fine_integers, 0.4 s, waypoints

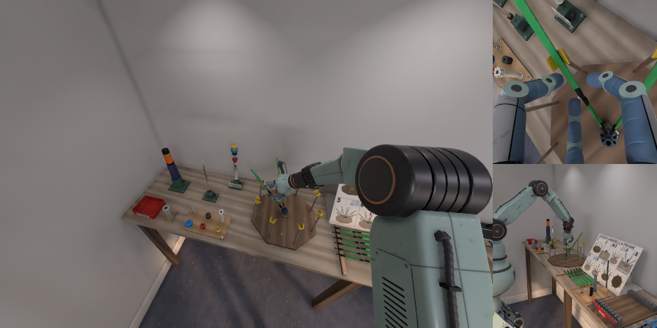R 562 244 134, 22 60 -76, 23 -79 -56, 35, tips 0 -25 147, 22 13 147, -22 12 147. Base. Camera 54 230 740, 72 18 -67, 24 -97 0
56235,24404,13400,-24711,-2000,-3806,3455,0,-2502,14698,2205,1264,14696,-2218,1236,14695,0,0,0

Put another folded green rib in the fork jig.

54041,18637,16298,-24992,-6437,-4723,3476,0,-2498,14703,2170,1281,14705,-2260,1274,14699,-8,-17,0
